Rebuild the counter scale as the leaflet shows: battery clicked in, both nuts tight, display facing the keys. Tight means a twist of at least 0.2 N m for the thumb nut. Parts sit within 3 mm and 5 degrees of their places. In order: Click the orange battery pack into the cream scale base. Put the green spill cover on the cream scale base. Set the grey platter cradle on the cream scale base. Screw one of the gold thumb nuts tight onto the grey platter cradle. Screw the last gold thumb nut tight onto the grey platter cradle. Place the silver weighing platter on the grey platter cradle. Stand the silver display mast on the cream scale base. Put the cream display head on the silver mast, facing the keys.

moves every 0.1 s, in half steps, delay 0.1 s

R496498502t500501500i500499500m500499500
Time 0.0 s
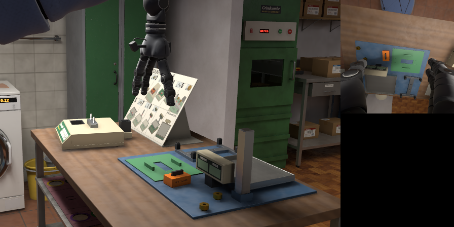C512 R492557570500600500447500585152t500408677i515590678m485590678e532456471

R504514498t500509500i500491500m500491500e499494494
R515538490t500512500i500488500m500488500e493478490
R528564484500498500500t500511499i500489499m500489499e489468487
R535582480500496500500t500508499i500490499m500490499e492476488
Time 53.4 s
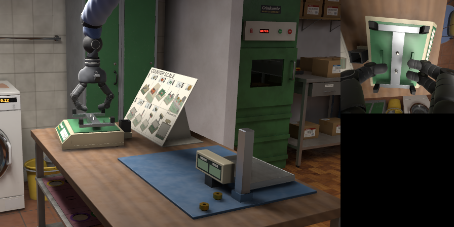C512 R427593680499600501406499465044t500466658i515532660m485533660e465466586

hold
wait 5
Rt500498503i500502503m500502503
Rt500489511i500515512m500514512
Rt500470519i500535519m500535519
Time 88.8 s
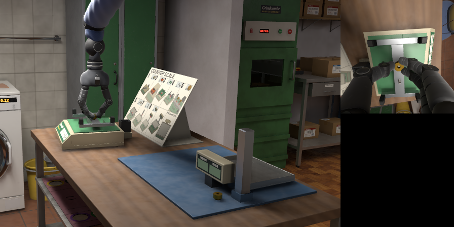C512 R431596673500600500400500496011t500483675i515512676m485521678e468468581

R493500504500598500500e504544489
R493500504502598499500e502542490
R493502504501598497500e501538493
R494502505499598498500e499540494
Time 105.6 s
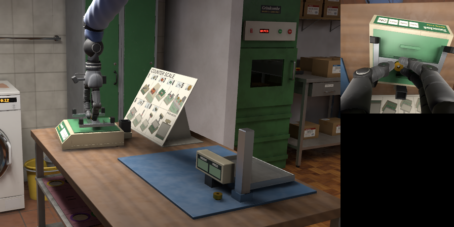C512 R429597672500600500470500595011t500482676i515512677m485519678e468472580

R498498501500558500500t500522490i500488495m500477490
R498498501500558500500e498492505
R498498501499554498500e495480513
R500498500499538498500i500492496m500475489
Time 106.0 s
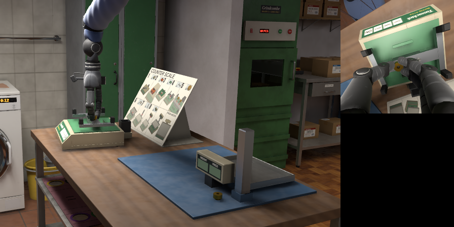C512 R429597673500600500512500599009t500482676i515509676m485520678e468471581

R500496500500526500500i500494497
R502496499500522500500
R502498499500520500500i500496498m500474489
R500496500500520500500
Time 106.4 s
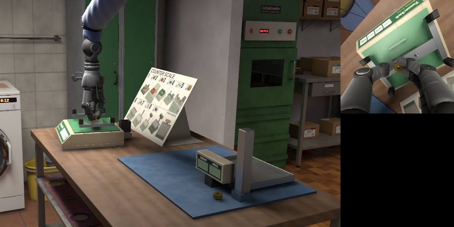C512 R428597673500600500530500595008t500483676i515507675m485520678e468473580

R500496500500520500500
R501498502500520500500
R501496502499520498500e498502501
R502496499499520498500i500498499m500473488
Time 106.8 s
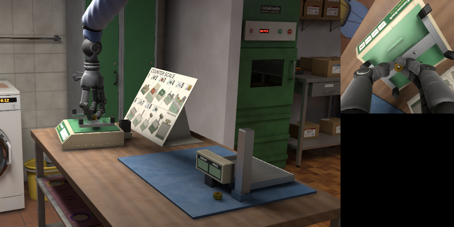C512 R428597673500600500545500589007t500483676i515506675m485520678e468474579

R498498501500494500500i500501501
hold
hold
hold
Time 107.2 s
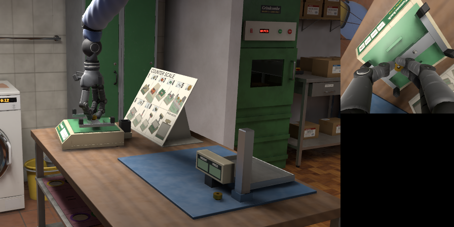C512 R428597673500600500544500590007t500483676i515505674m485520678e468474579

hold
R498496501t500512495m500484494
R498492501t500501500i500500501m500498500
R498484501t500499500i500501500m500501500
R498472501t500498500i500503500m500502500
R496462502t500497499i500505500m500503499e499462507
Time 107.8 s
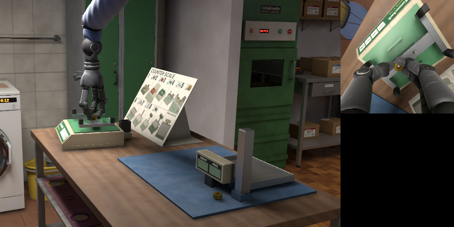C512 R428596673500600500544500590009t500482676i515505674m485522679e468474579

R498460496500498500500t500493500i500513501m500507499
R508466476500496500500t500492500i500516502m500505499
R522476451500494500500i500514503m500502500e522462455
R537486426500488500500i500509502e531462433
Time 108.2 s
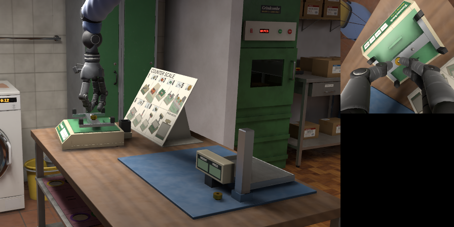C512 R430588669500600500543499590026t500474676i515519676m485527678e471464574

R545490411498482501500e535478418
R548494403498478501500t500499501i500503501e538484405
R546496404498478501500e533488405
R547496405500478500500e531486400
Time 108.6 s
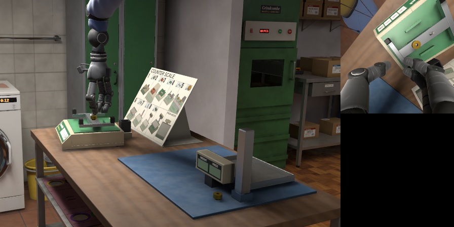C512 R440586650500600501530499595031t500472677i515526678m485527678e479459555

R548500403498478501500e526490400
R549496404498478501500e521486403
R549498404497478499500e519490399
R551500405499478498500
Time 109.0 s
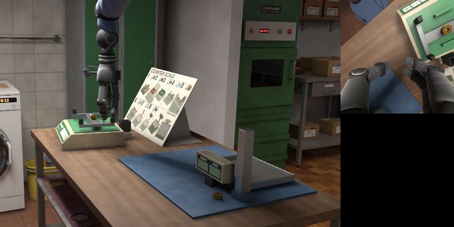C512 R450586632500600501516499599032t500472677i515526678m485527678e483456539

R554498406500478500500e511510387
R557498407498480501500e507506389
R557498409497480499500e502498401
R560496414499478498500e498490405
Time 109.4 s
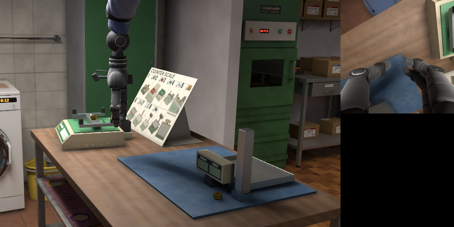C512 R464586609500600501498499600032t500472677i515526678m485527678e485456510

R560498414499478498500e494494402
R565496416499478498500e490492409
R567498415497478499500e489496414
R569496419498478501500e487496419
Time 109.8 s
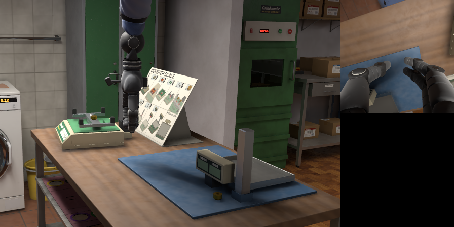C512 R478586591501600501481499598032t500472677i515526678m485527678e483454490

R570498421500480500500e485496425
R574496423499480498500
R574496425499478498500
R577496426499478498500e484500445
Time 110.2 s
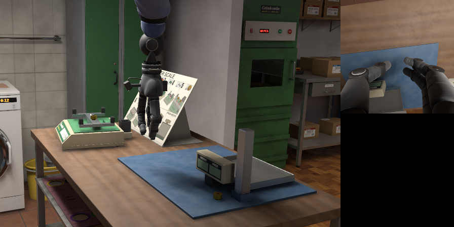C512 R492586575500600501468499595032t500472677i515526678m485527678e480453478

R578498428499478498500e485498452
R579498430499478498500e487498460
R582496430499478498500e488498468
R580500431499480498500e490510471
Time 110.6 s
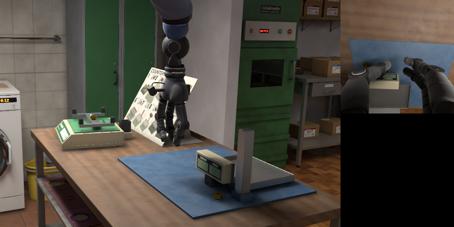C512 R509587559500600501452499588032t500472677i515526678m485527678e477452467

R580508431499480498500e492520475
R578520432499478498500
R575534436499478498500e500536491
R562552445499480498500e503550496
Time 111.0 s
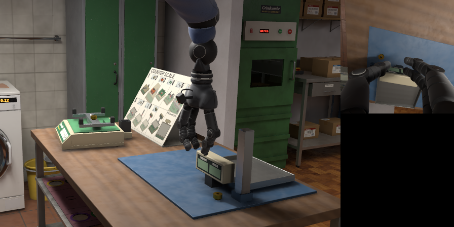C512 R529590543500600501437499578032t500472677i515526678m485527678e475456461

R551568455498480496500
R532572471498484496500
R518564487500492496500
R504544496
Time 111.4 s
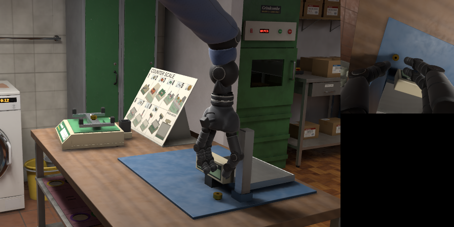C512 R539603535500600500428500569032t500472677i515526678m485527678e476463462

R497524499
R495510503
R495504503
R496500502
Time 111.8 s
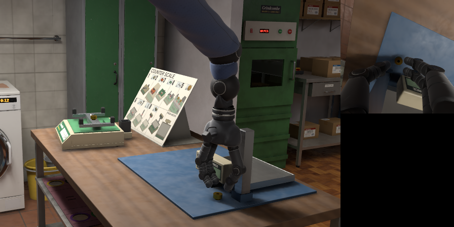C512 R540610534501600500427501569032t500472677i515526678m485527678e476467463

R498498501
hold
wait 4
R496494502
hold
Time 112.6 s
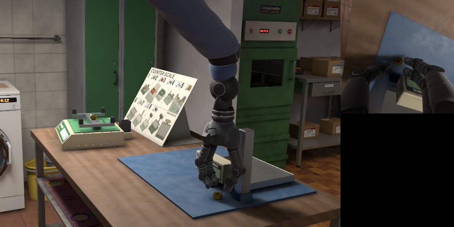C512 R540611534501600500427501569032t500472677i515526678m485527678e476467463

hold
hold
R496498500500498500500
R495502498
R495506498
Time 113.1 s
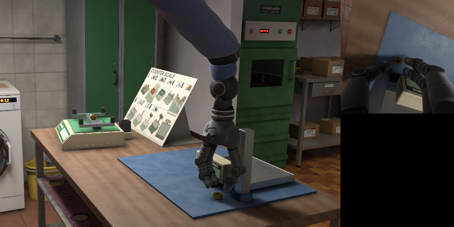C512 R540611534501600500427501568032t500472677i515526678m485527678e476467463

R495506498
R496506500
R498506501
R498508501
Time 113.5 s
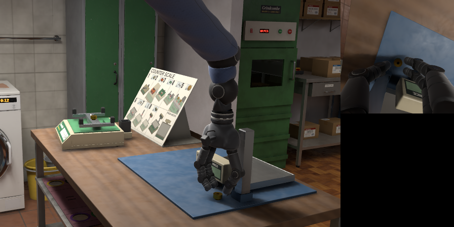C512 R540613534501600500427501568032t500472677i515526678m485527678e476469464

R496508502
R496506500
R498506501
R498506501
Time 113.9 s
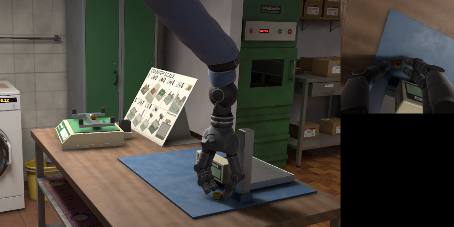C512 R540615534501600500427501568032t500472677i515526678m485527678e477470464

R496506502
R496506500
R497506499e508504516
R497504499e507506514
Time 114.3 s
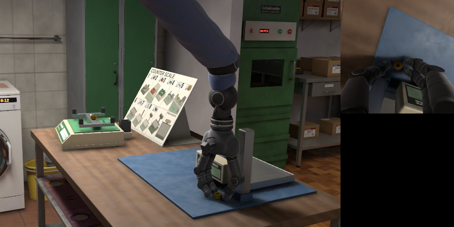C512 R540618534501600500427500568032t500472677i515526678m485527678e477470465

hold
R496496500
hold
hold
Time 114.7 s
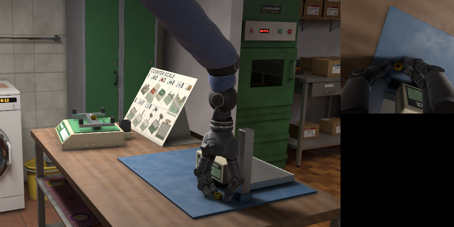C512 R540618534501600500427501568032t500472677i515526678m485526678e477470465

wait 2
Rt500500499
Rt500506500i500495500m500495500
R498498501t500505500
Rt500505500i500495500m500495500
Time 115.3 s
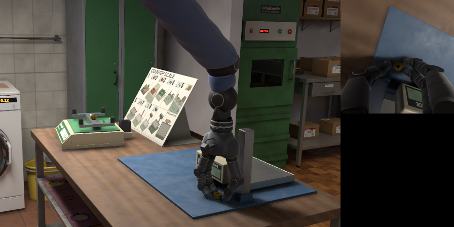C512 R540618534501600501427501568025t500476677i515523678m485523678e477470465

Rt500505500i500495500m500495500
Rt500505500i500495500m500495500
Rt500505500i500495500m500495500
Rt500501500i500495500m500499500
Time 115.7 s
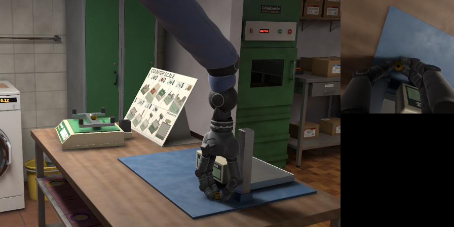C512 R540618534501600500427501568016t500480677i515518678m485519678e477470465

Rt500508497i500494498m500494498
Rt500517492i500488495m500487495
Rt500524488i500483492m500482492
R497496499
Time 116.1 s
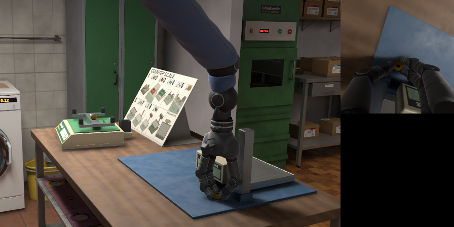C512 R540618534501600500427501568012t500482676i515517678m485517678e477470465

R496480500t500522490i500483493m500483493
R495452503
R488422508500486500500
R481402516500462500500
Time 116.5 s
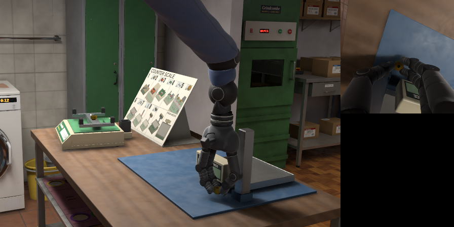C512 R539609534501600501424501565011t500483675i515516677m485516677e476466462

R470396526498444501500
R458402537498434501500e496466491
R444418550499432503500
R435436562499432503500
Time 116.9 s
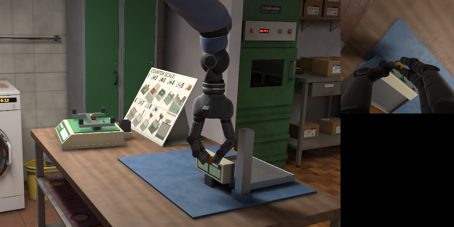C512 R531590541501600501403501526011t500483675i515516677m485516677e474457458

R426454570498430501500
R418468574498430501500e511476535
R416482573499430503500e512480538
R417490575501430502500e514484547
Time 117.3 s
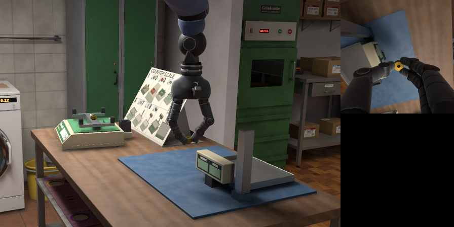C512 R514583556501600500403501474011t500483675i515516677m485516677e476451464

R417494575501432502500e516488555
R415496576501432502500e516492555
R418498577501432502500e516490559
R418498579501430502500
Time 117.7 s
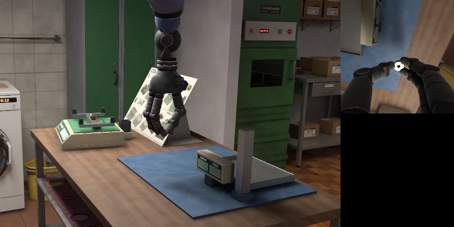C512 R499583570501600501424501435011t500483675i515516677m485516677e478449473

R419496580500432500500
R419496580500432500500
R422496581501432502500e512490583
R427496583501432502500e510486591
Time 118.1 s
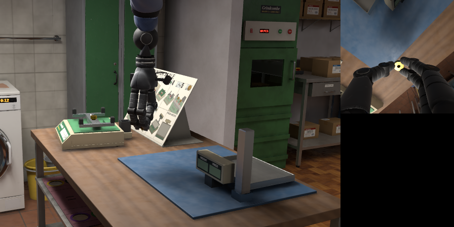C512 R481583589500600500472500404011t500483675i515516677m485516677e482445494

R429496587501432502500e507488595
R429498587501432502500e503492597
R432496587500432500500e500492598
R434496591502432499500e495494603
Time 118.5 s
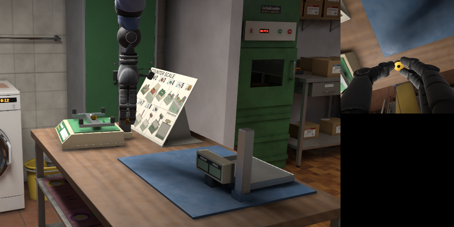C512 R468583606499600500517500401011t500483675i515516677m485516677e483443510

R436496592503432501500t500521491i500482492m500482493e491494603
R437496594501430502500e485490606
R439496593500432500500e481490605
R443496596502432499500e477494603
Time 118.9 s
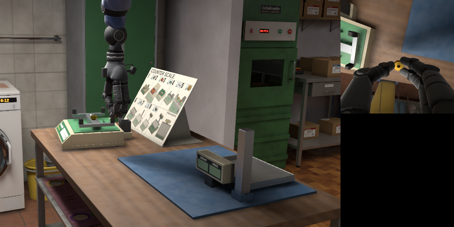C512 R455583625499600499564500423011t500483676i515516677m485516678e481440534

R445496596503432501500e471490604
R445498596501432502500e466492606
R446496598502432499500
R447496600502430499500
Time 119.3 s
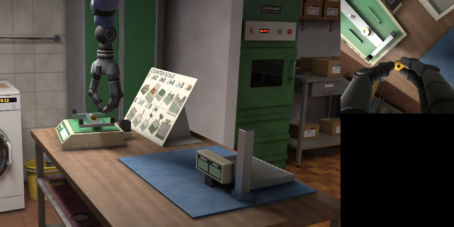C512 R442583649499600499595500469011t500483676i515516677m485516678e472436563

R448498597502430499500
R448500597502432499500
R448504597503432501500
R450510596503432501500
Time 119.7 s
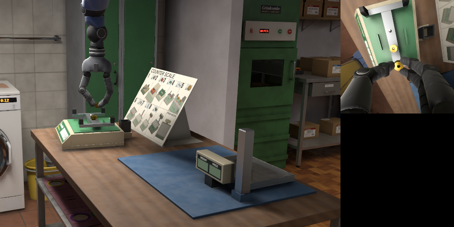C512 R431583670499600499598501521011t500483676i515516677m485516678e461435585

R455516585502442499500
R462524568502458499500e446510576
R473526545502476499500e460508554
R487520522e478512531
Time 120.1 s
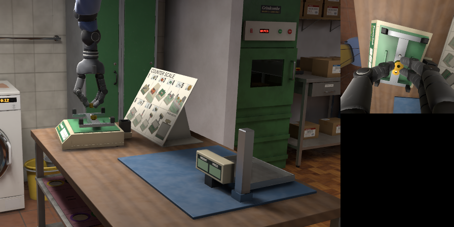C512 R424589685500600499586501551011t500483676i515516677m485516678e450436601

R495514507
R498508501
hold
hold
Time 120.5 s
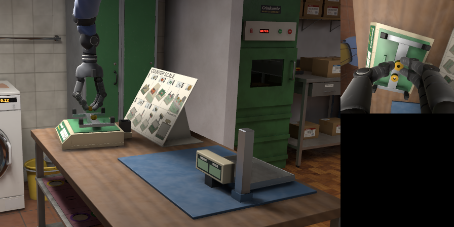C512 R423591686500600500586500552011t500483676i515516677m485516678e449437603

hold
hold
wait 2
R497500499
hold
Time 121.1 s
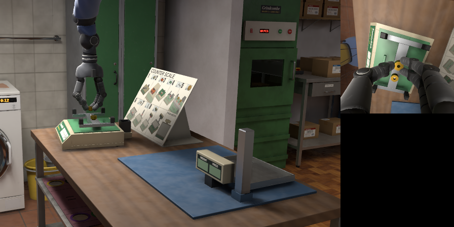C512 R423591686500600500586500552011t500483676i515516677m485516678e449437603

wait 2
R498500501
R501504502
R502506504
R499508503
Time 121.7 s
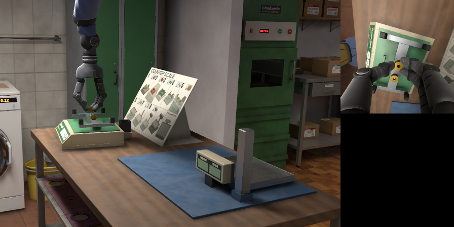C512 R424592686500600500586500552011t500483676i515516677m485516678e449438603

R498508501
R497506499
R497506499
R496506500
